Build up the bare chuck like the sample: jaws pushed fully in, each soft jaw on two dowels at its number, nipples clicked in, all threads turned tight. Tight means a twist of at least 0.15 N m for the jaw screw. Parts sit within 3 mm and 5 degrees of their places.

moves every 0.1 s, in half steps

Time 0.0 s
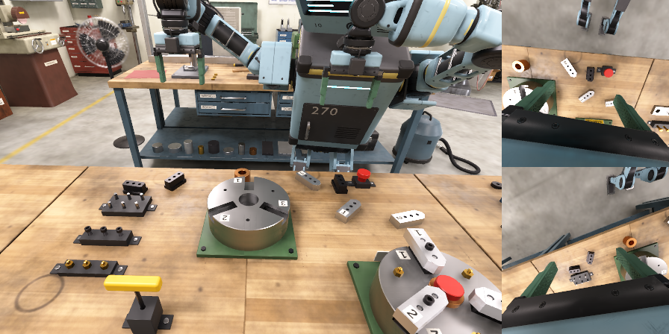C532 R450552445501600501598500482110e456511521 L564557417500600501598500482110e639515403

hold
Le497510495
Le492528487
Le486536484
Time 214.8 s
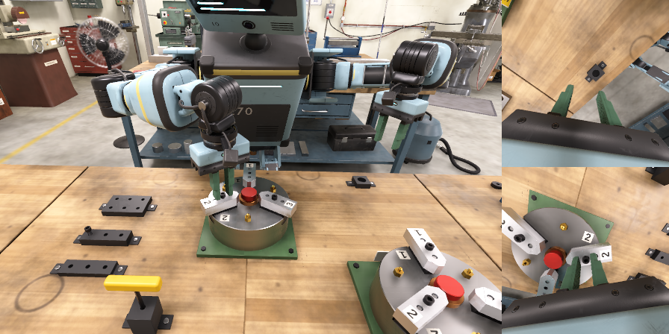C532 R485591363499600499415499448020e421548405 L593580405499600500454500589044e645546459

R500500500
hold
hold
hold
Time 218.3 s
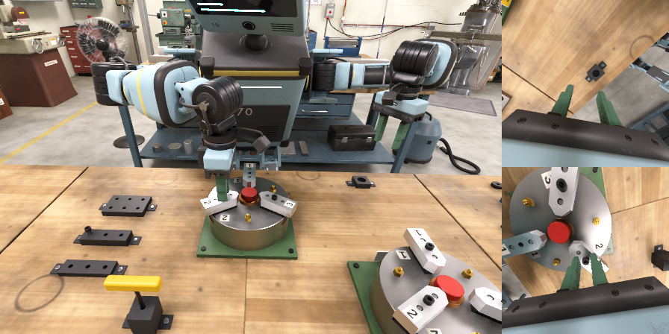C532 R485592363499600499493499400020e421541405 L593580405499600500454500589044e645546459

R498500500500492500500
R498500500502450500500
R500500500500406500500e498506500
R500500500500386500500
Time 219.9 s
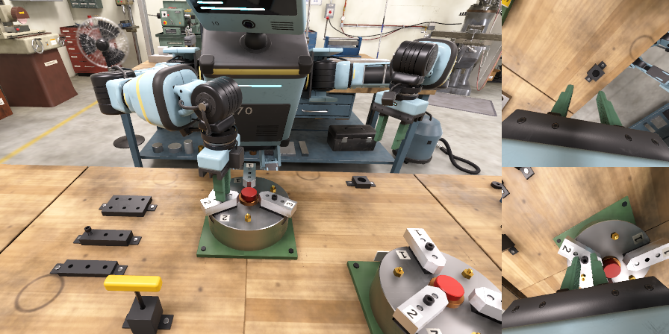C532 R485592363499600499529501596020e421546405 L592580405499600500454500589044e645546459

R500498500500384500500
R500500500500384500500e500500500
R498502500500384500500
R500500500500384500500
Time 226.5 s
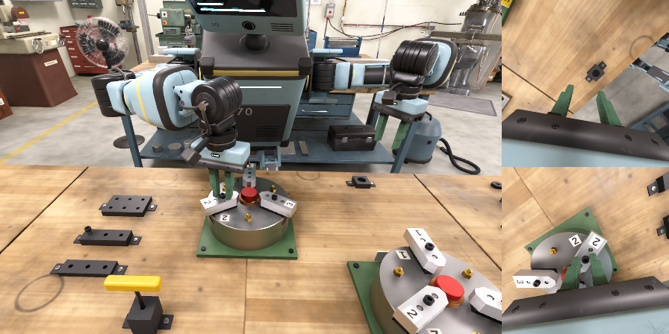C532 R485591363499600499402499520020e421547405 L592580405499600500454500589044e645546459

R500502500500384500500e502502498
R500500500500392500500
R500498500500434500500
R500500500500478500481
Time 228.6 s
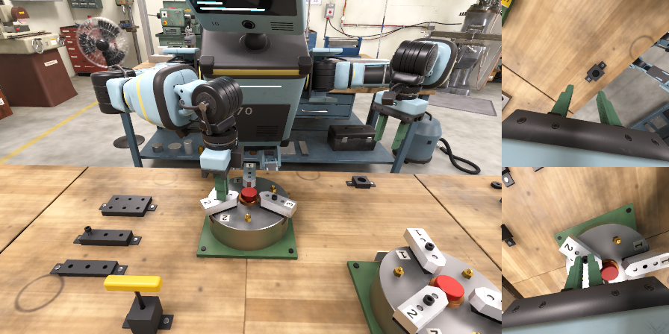C532 R485592363498600499528501596011e421545405 L592580405499600500454500589044e645546459

R502502500500618498500
R502502500500618498500
R502502500500616500500e498496502
R502502500500616500500
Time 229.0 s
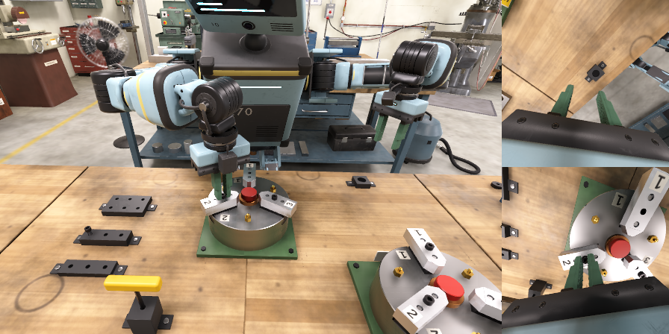C532 R485592363498600499592502539011e421545405 L592580405500600500454500589044e645546459

R502502502500616498500e500492500
R502502502500616498500
R502502502500616500500
R502502500500616500500e502492500
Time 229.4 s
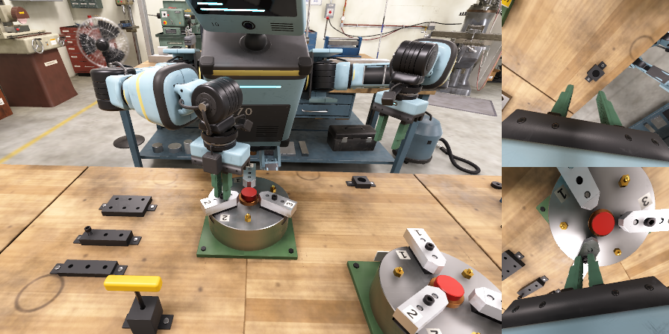C532 R485592363498600500588501453011e421544405 L592580405499600500454500589044e645546459

R502502500500618498500
R502502502500618498500
R502502502500586500500
R502502500500538500500
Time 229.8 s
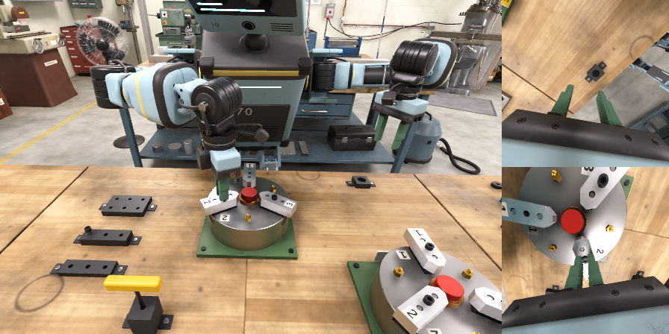C532 R485592363498600500536500407011e421543405 L592580405499600500454500589044e645546459

hold
hold
R504502501500548498500e498494502
R506502503500590498500
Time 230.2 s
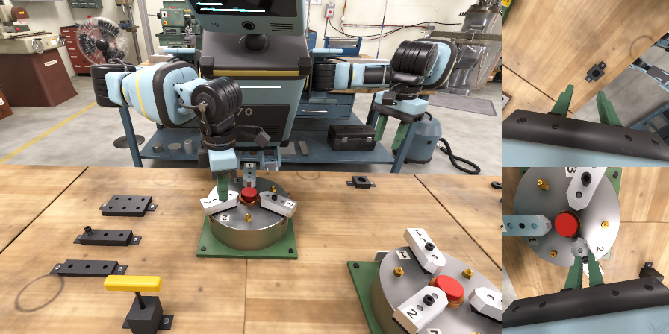C532 R485592363499600500511500401012e421542405 L592580405499600500454500589044e645546459

R506502503500568500500
R502502502500526500500
R502502502
hold
hold
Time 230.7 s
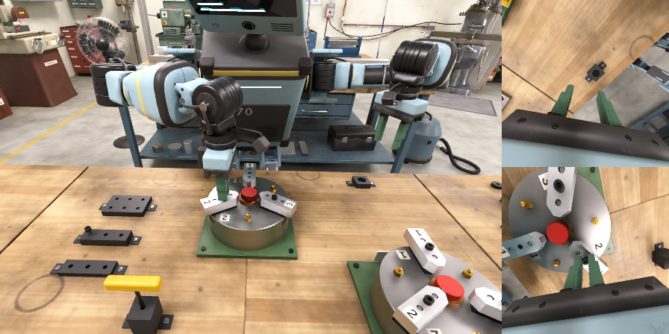C532 R485592363499600499490499400012e421542405 L592580405499600500454500589044e645546459

R502502502502500500510
hold
R500502502500500500500
hold
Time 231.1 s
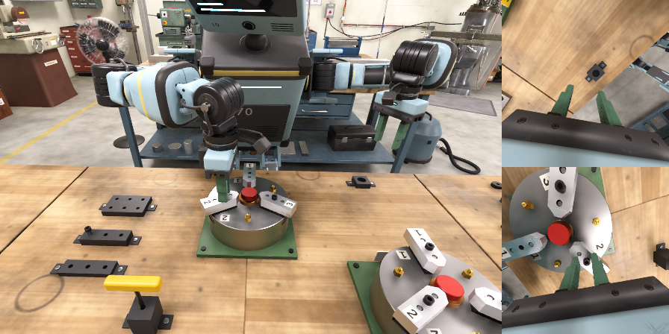C532 R486592363499600500490500400022e421542405 L593580405499600500454500589044e645546459

R498494500
R500482500
R486476498500486500504
R458480496500462500500
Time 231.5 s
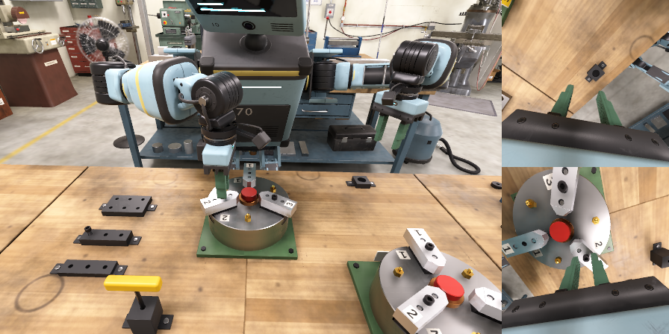C532 R484589363499600499494499400023e420541406 L593580405499600500454500589044e645546459

R428492494500436500500e447498517
R406508493500418500500e430508523
R396516492502408500500e427516528
R396520492502406500500e431518529
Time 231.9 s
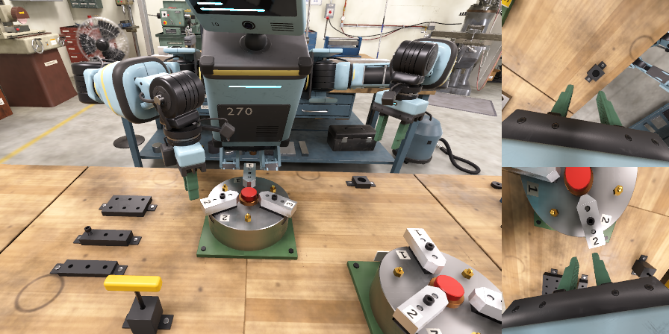C532 R465589362499600500550500413026e406542411 L592580405499600500454500589044e645546459

R398518490500408500500
R400518492500410502500
R402516492500412502500
R404520493500412500500e453512532
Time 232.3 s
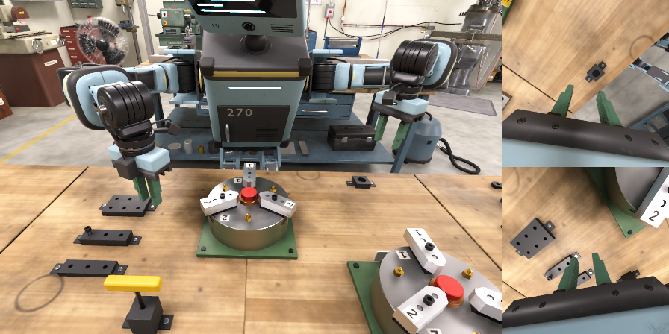C532 R443593360499600500594501465026e393547418 L593580405499600500454500589044e645546459

R404518491500412500500e457508532
R404518491500414500500e464508529
R406520493500414502500
R410518493500418500500
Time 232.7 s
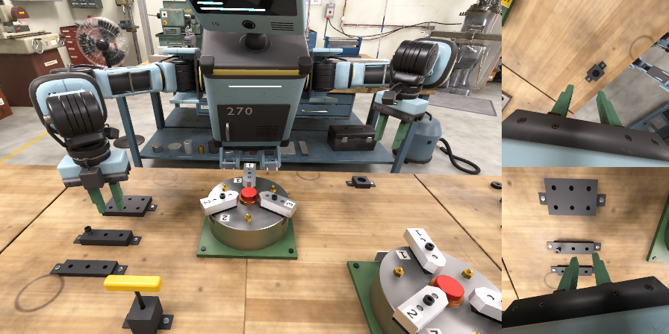C532 R422597357499600500595501530026e384549425 L592580405499600500454500589044e645545459

R420530495502426500500
R434538493500440502500
R462536495498464502500
R486528498500486500500
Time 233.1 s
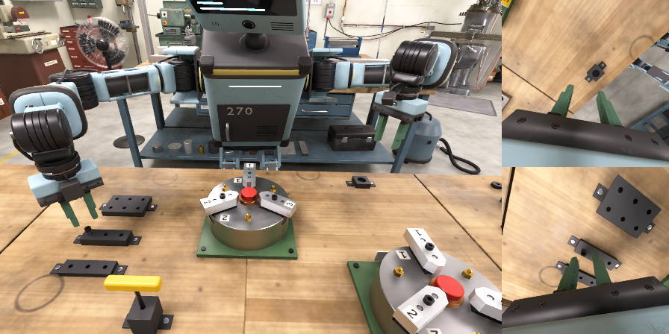C532 R408605356499600500573500568026e380553428 L592580405499600500454500589044e645546459

R498514500
hold
hold
hold
hold
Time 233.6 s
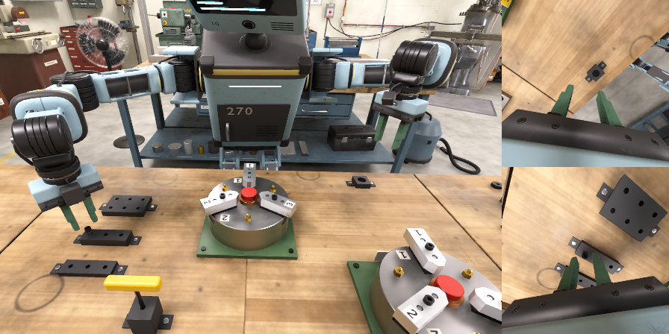C532 R408607356499600501572500569026e381553428 L593580405499600500454500589044e645546459

R500510500
R500520500
R500526500
R500524500
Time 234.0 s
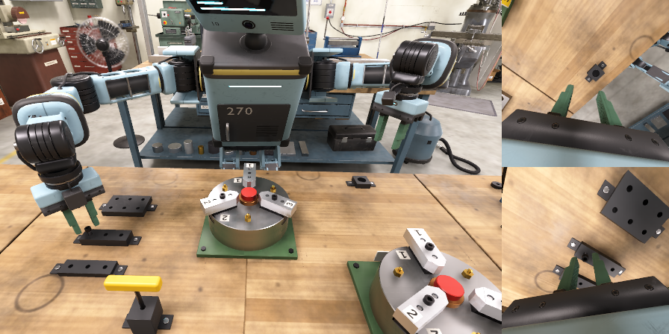C532 R408610356499600501572500569026e381555428 L592580405499600500454500589044e645546459

hold
R500504500
R500500500498500500474
hold
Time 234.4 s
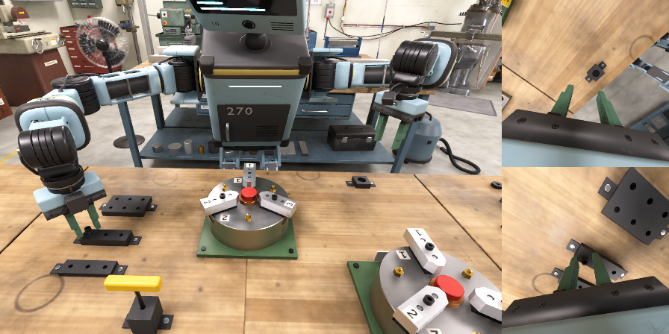C532 R408612356499600500572500569022e380556428 L593580405499600500454500589044e645546459

hold
hold
hold
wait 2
R500486500e500486498
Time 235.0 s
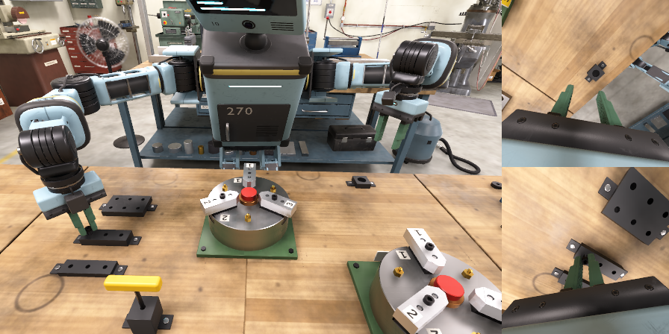C532 R408612356499600500572500569012e380556428 L592580405499600500454500589044e645546459

R502468500
R506440503500496500500
R517422506500484500500
R552438517500448500500
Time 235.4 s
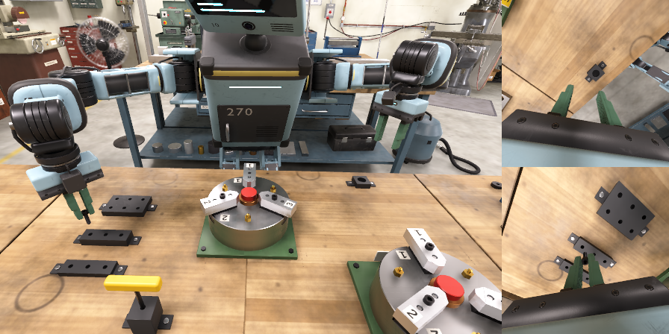C532 R411598357499600499565501576012e380551428 L592580405499600500454500589044e645546459

R587466528502412500500e514482488
R602478532502396502500
R604480533500394500500
R604484535500394498500
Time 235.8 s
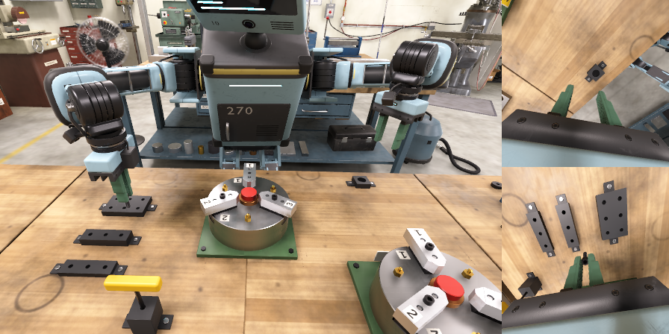C532 R433593365499600500491500600012e384548425 L593580405499600500454500589044e645545459

R602482534500394498500e532488472
R604482535500394500500e539486469
R604480535500394500500e545490466
R604480535500394500500e551490465
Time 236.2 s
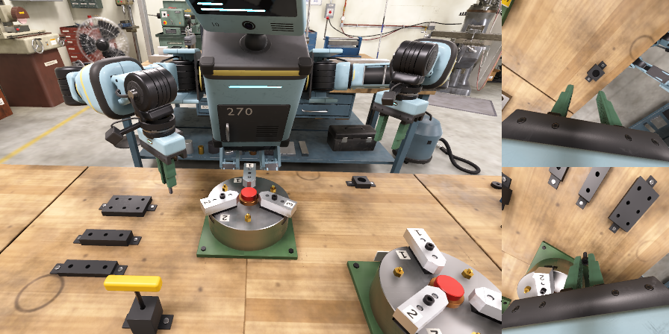C532 R456589373499600499421499562012e393546418 L593580405499600500454500589044e645546459

R602480534500394500500e558492464
R602482534500394500500e564488464
R602482534502394500500
R604480533500394500500
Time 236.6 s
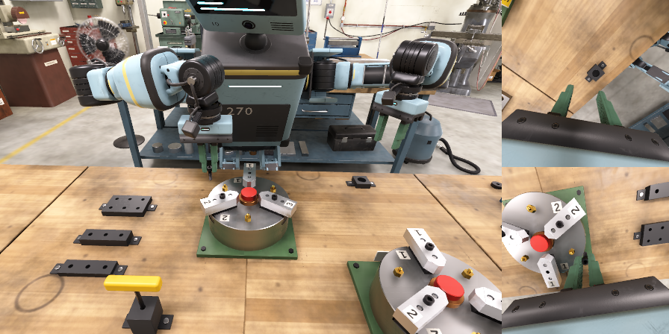C532 R479585380499600500401498484012e407543410 L592580405499600500454500589044e645546459

R602482532500396498500
R593484531500404498500e572490478
R579488527500418500500e569486483
R552502517500446500500
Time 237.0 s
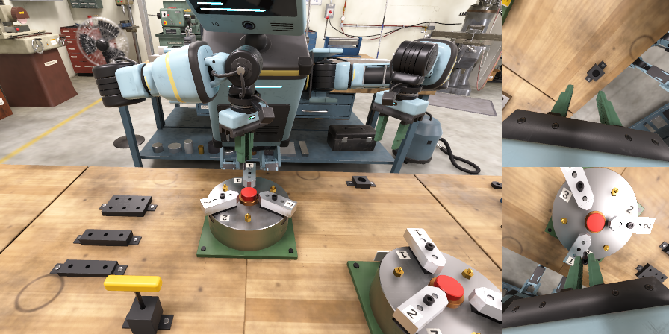C532 R498582387499600499433498426012e423542405 L593580405499600500454500589044e645546459

R525516510500472500500
R508514503
R502504500500498498500
hold
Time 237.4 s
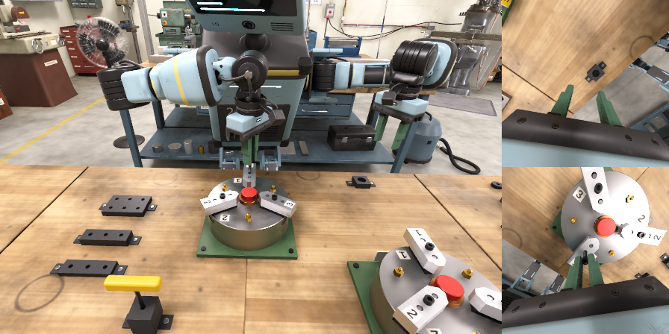C532 R500584388499600499439499421012e426543404 L592580405499600500454500589044e645546459

R500500500500500500500
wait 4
R498502500
R498506500
R500508500
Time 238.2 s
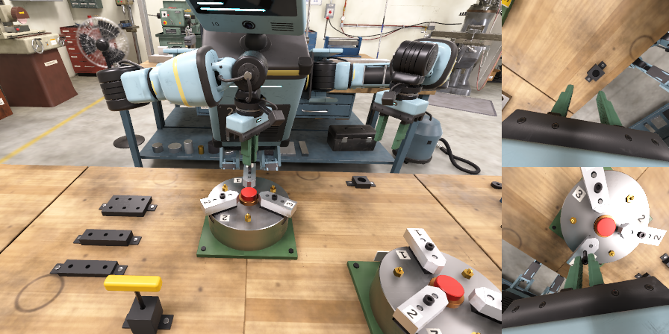C532 R500585388499600499438499421012e426544404 L593580405499600500454500589044e645546459

R500510500
R500510502
R500510500
hold
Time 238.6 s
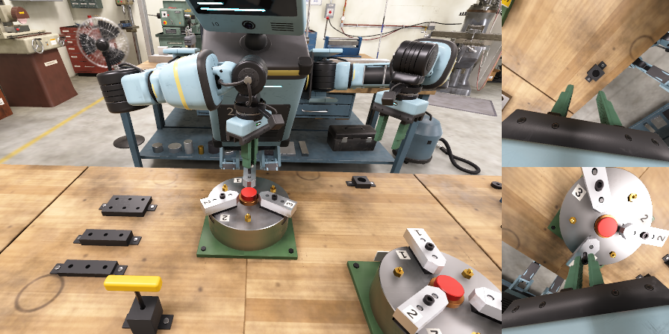C532 R500587388499600499439499421012e425545404 L593580405499600500454500589044e645546459

hold
hold
R500508500
R502518500
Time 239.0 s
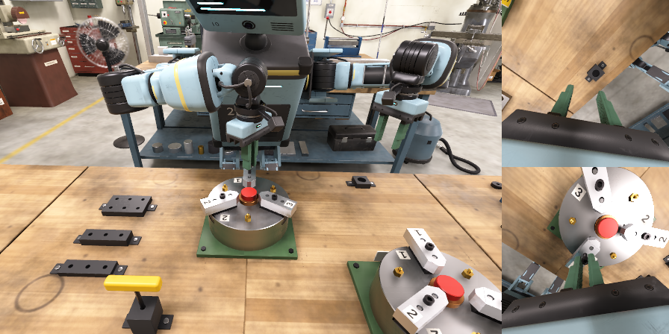C532 R500588388499600499439499421012e425545404 L593580405499600500454500589044e645546459

R502522500
R502520500
R500512500
R500504500
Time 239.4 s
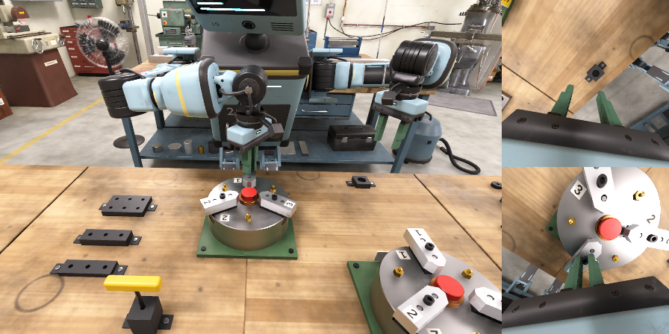C532 R500591388499600499439499421012e426547404 L592580405499600500454500589044e645546459

hold
hold
R502502500500550500500
R502502500500598500500e502492500
R502502500500614498500
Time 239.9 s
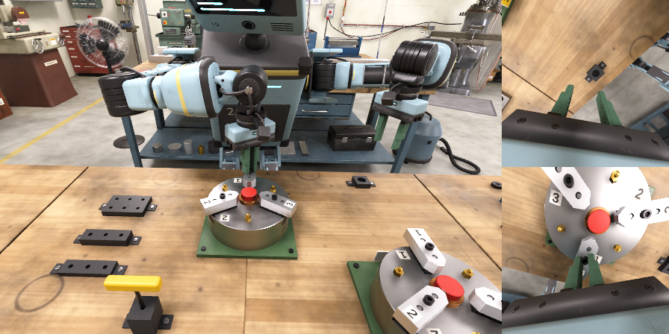C532 R500592388499600499409499458012e426547404 L592580405499600500454500589044e645546459

R500502500500616498500e498488502
R500502500500616500500
R500502500500616500500
R500502498500616500500
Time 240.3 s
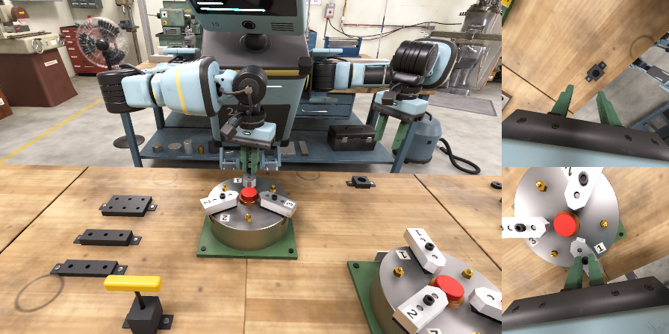C532 R500592388499600499410500544012e425545404 L593580405499600500454500589044e645546459

R500502500500616500500e498490502
R500502500500616500500
R500502500500616500500e500486502
R500502500500616500500
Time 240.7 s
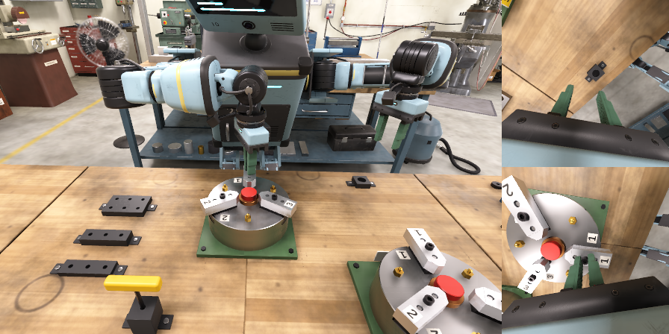C532 R500592388499600499477501597012e425542404 L593580405499600500454500589044e645546459

R500502500500616500500
R500502500500616500500e502490500
R500502500500616500500
R502502500500616500500e499482504
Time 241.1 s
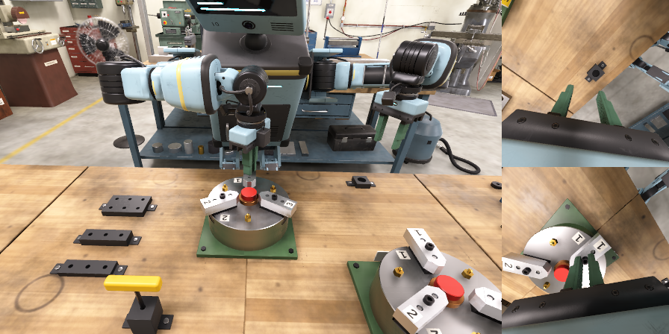C532 R500592388499600499561501579012e425540405 L592580405499600500454500589044e645546459

R502502500500616500500
R502502500500616498500
R502502500498616498500e502488502
R502502500500616500500
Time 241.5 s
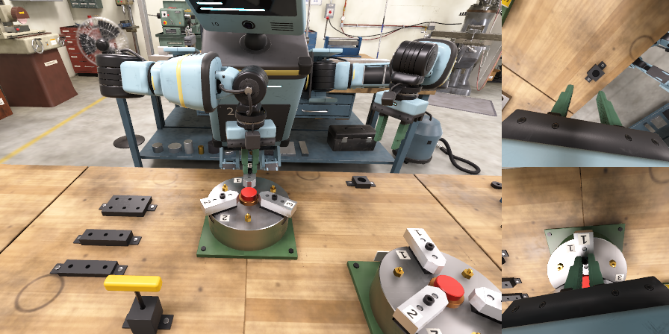C532 R500592388499600499600501502012e425537405 L592580405499600500454500589044e645546459

R502502500500616500500e501482504
R502502500500616498500
R502502500500616498500
R504502501500616498500e501484504
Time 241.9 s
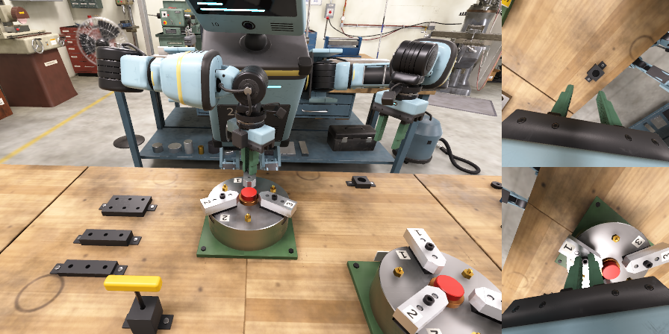C532 R500592388499600500565501424012e425534406 L592580405499600500454500589044e645546459

R504502501500608500510
R504502501500566500507
R504500501500522498500
hold
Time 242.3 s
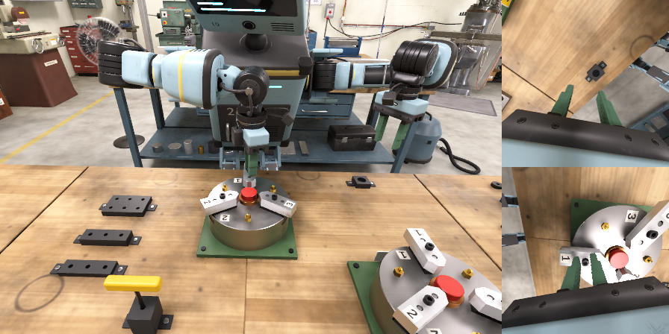C532 R501592388499600500529500404019e426531407 L593580405499600500454500589044e645546459

hold
hold
hold
R500500498500452500500
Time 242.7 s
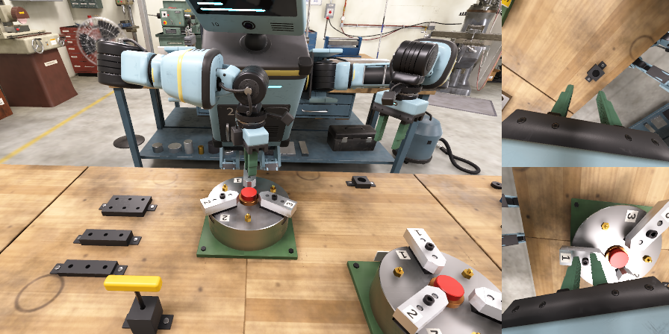C532 R500592388499600500529500404019e426531407 L593580405499600500454500589044e645546459

R498500500500402502500e496512497
R498500500498384502500
R500500500500384500500e501514496
R500500500500384500500
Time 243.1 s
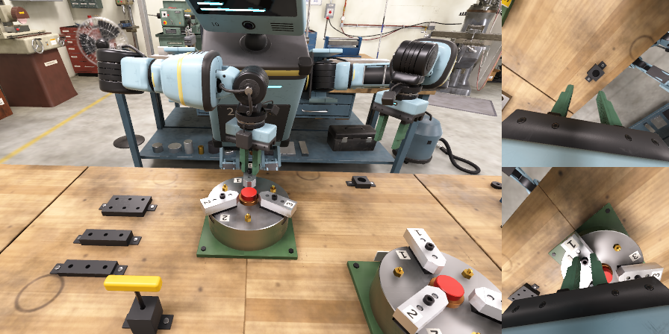C532 R500592388499600500589501455019e425535406 L593580405499600500454500589044e645546459

R500500500500384500500
R500500500500384502500e503514496
R500500500500384502500
R500498500500384500500e498512498
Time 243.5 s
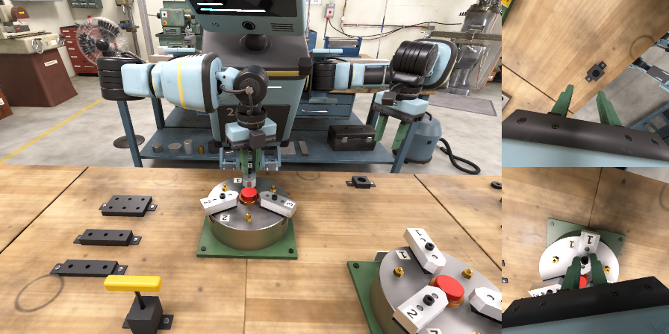C532 R500592388499600499591502541019e425538405 L593580405499600500454500589044e645546459

R500500500500384500500
R500500500500384502500e500510498
R500500500500384502500
R500498500500384500500e502506498
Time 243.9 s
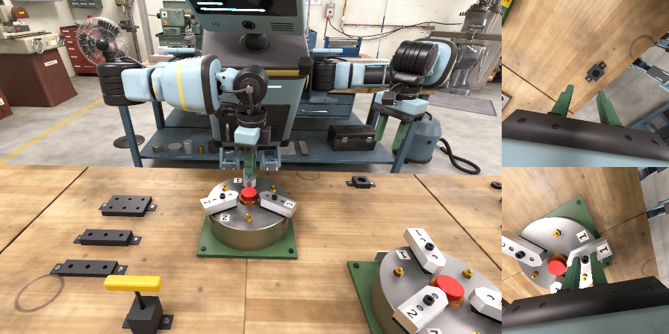C532 R500591388499600499526501597019e425541405 L592580405499600500454500589044e645546459

R498500500500384500500
R498500500500384500500
R500500500500384500500e500512498
R500500500500384502500
